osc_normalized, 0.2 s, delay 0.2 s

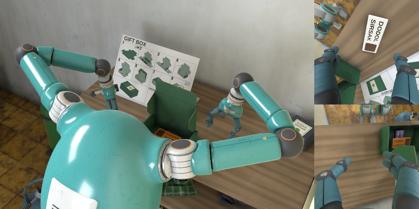R 423 -229 940, -14 21 -97, 4 98 20, 77, tips 0 -47 146, 12 46 147, -12 46 147. L 384 263 848, 8 -13 -99, 76 64 -2, 126, tips 0 74 145, 12 -73 147, -12 -73 147. Base. Camera -673 -600 2032, 65 39 -65, 52 -86 0

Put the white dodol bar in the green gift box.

[0.000, 0.000, 0.000, 0.000, 0.000, 0.000, -0.22, 0.000, 0.000, 0.000, 0.000, 0.000, 0.000, 0.000, 0.000, 0.000, -0.002, 0.050, -0.024, -0.005, 0.006, -0.051, -1.00, 0.000, 0.000, 0.000, 0.000, 0.000, 0.000, 0.000, 0.000, 0.000, 0.000, 0.000, 0.000]
